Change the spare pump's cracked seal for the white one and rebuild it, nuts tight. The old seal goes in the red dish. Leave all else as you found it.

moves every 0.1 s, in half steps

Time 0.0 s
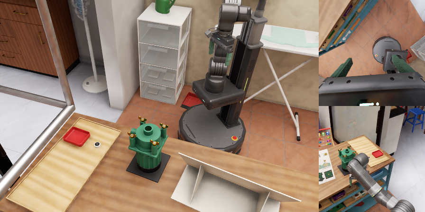C542 R576673529500600500448500585110e602639614

R500500503
R500496503
R498488501e500490500
R500478500e500478500
R500470500e500468500
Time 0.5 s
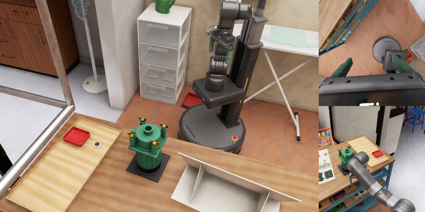C542 R576670529500600500448500585110e602637614

R500462503e500462500
R500452503e500460500
R500450503e500460497
R498454501e500460497
R498458501e500460500
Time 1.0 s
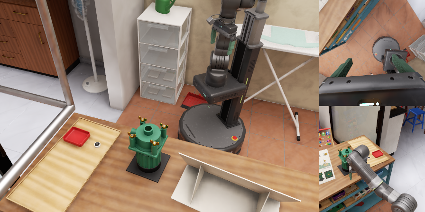C542 R576657529500600500448500585110e602626614

R500458503e500460500
R500462503e501460502
R500460503e501460502
R500458503e500460500
R500460503e500460500
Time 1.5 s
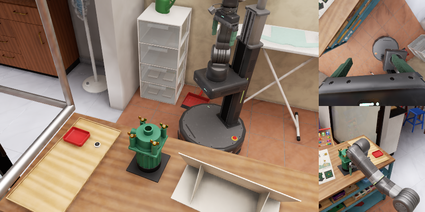C542 R576646529500600500448500585110e602615614

R498460501e500460500
R498460501e500460500
R500460503e500460500
R501460502e500460500
R501460502e500460500
